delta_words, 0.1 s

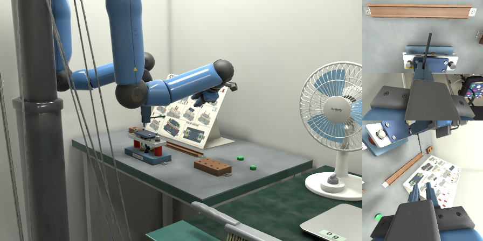R 58 285 1553, -35 57 74, -24 -82 52, 20. L -138 368 1601, 0 100 0, 50 0 -87, 4. Base. Camera 511, 0 23 97, 100 0 0

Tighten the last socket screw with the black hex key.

R right 0 L up 3 near 16 ccw 24 close 4 B500500500
